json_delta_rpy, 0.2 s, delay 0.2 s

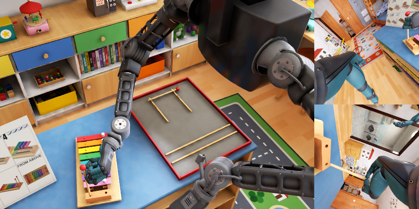R 619 -4 179, 96 -9 -28, 10 99 4, 0, tips 18 36 106, 19 54 108, 7 45 63, -10 43 56. L 429 319 239, 0 0 -100, -100 0 0, 96, tips 15 12 123, 21 -106 124, 4 -106 125, -13 -107 122. Camera 716 664 1171, -36 -61 -71, -86 50 1

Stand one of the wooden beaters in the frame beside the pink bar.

{}
